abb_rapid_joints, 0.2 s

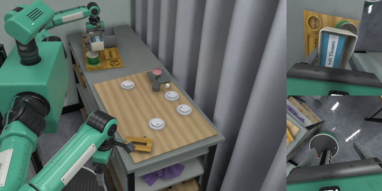R joints 121 85 -102 136 -74 102 -114, 355 -372 260, -1 0 -100, -23 -97 0, 110. L joints 102 123 -93 106 86 -99 -95, 222 721 170, 0 0 -100, -98 -20 0, 82. Torso joints 626. Base. Camera 450 -998 1080, 4 78 -63, 100 -4 1
T_ROB_R: MoveAbsJ [121.3,85.0,-102.1,135.8,-73.8,101.5,-114.5], vmax, fine, tool0;
T_ROB_R: g_MoveTo 110.0;
T_ROB_L: MoveAbsJ [101.6,122.5,-92.7,106.2,86.1,-98.7,-95.0], vmax, fine, tool0;
T_ROB_L: g_MoveTo 81.6;
Set_torso [625.9];
Set_base [0.0,0.0,0.0];

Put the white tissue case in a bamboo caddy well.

T_ROB_R: MoveAbsJ [121.2,85.0,-102.2,135.8,-74.0,101.4,-114.6], vmax, fine, tool0;
T_ROB_L: MoveAbsJ [102.4,123.2,-92.5,102.2,84.7,-99.0,-100.2], vmax, fine, tool0;
T_ROB_L: g_MoveTo 77.6;
